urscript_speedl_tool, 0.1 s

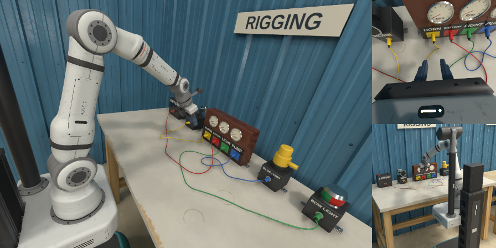R 84 350 801, 42 86 29, 56 1 -83, 30. Base. Camera 497, 5 42 91, 99 -13 0

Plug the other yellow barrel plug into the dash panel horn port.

speedl(in_tool([-0.040, 0.002, -0.074, 0.00, 0.00, 0.00]), a=5)
rq_move(186)
set_base([0.000, 0.000, 0.00])
